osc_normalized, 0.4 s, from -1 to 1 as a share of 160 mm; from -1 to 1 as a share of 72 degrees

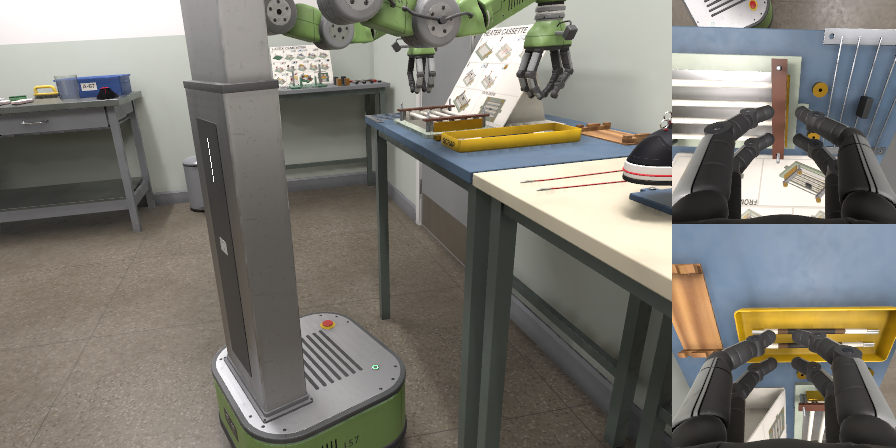R 517 -286 935, 1 0 -100, -94 35 -1, 17, tips 18 -16 146, 18 17 146, -18 16 147, -18 -16 147. L 547 167 925, -1 0 -100, 36 93 -1, 22, tips 18 20 147, 18 -19 146, -18 -19 146, -18 19 147. Base. Camera -446 -997 1055, 46 81 -35, 86 -51 -6

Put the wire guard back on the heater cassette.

[0.000, 0.002, 0.001, 0.000, 0.000, 0.000, 0.73, 0.000, 0.000, 0.000, 0.000, 0.000, 0.000, 0.000, 0.000, 0.000, 0.000, 0.000, 0.000, 0.227, 0.555, -0.024, 0.000, 0.000, 0.000, 0.64, 0.000, 0.000, 0.000, 0.000, 0.000, 0.000, 0.000, 0.000, 0.000, 0.000, 0.000, 0.000, 0.000, 0.000, 0.000]
